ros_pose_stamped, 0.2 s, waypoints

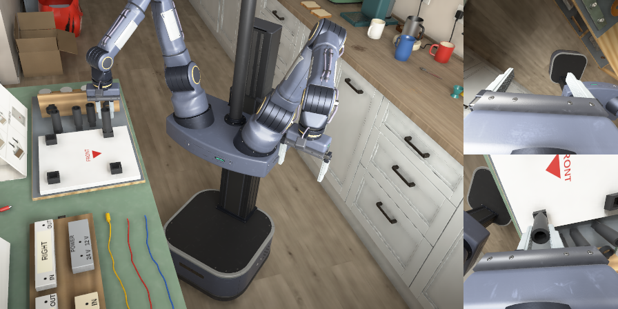R 338 -342 960, 0 0 -100, 68 -73 0, 31. L 356 416 1114, 0 0 -100, 0 -100 0, 110. Base. Camera 1268 657 1879, -69 -35 -63, -51 85 9
right_pose: {position: {x: 0.3376, y: -0.3417, z: 0.9604}, orientation: {x: 0.931, y: 0.365, z: -0.002, w: 0.001}}
right_gripper: {position: 0.0310}
left_pose: {position: {x: 0.3557, y: 0.4161, z: 1.1143}, orientation: {x: 1.000, y: 0.000, z: -0.001, w: 0.000}}
left_gripper: {position: 0.1100}
base: {forward: 0.0000, left: 0.0000, turn_left: 0.000}

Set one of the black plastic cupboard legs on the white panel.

right_pose: {position: {x: 0.3374, y: -0.3439, z: 0.9599}, orientation: {x: 0.931, y: 0.365, z: -0.003, w: 0.001}}
right_gripper: {position: 0.0201}
left_pose: {position: {x: 0.3557, y: 0.4161, z: 1.1143}, orientation: {x: 1.000, y: 0.000, z: 0.000, w: 0.000}}
